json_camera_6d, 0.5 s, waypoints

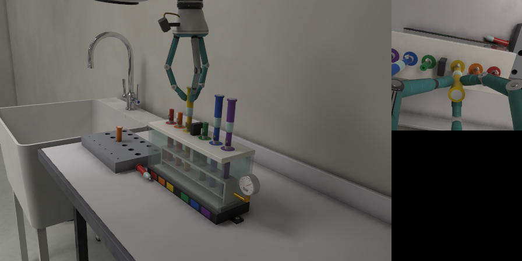R -13 -83 806, 0 95 32, -31 -30 90, 10, tips 0 -11 198, 10 6 198, -10 6 198. Base. Camera 411, 5 -95 -30
{"arm": {"position": [-0.013, -0.083, 0.806], "rotation": [-0.952, 0.096, -0.291, -0.307, -0.305, 0.902], "gripper": 0.010, "thumb": [0.000, -0.011, 0.198], "index": [0.010, 0.006, 0.198], "middle": [-0.010, 0.006, 0.198]}, "base": [0.000, 0.000, 0.000]}

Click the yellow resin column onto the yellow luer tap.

{"arm": {"position": [-0.012, -0.085, 0.805], "rotation": [-0.951, 0.086, -0.296, -0.308, -0.290, 0.906], "gripper": 0.000, "thumb": [0.000, 0.003, 0.193], "index": [-0.010, -0.006, 0.189], "middle": [0.011, -0.006, 0.189]}, "base": [0.000, 0.000, 0.000]}
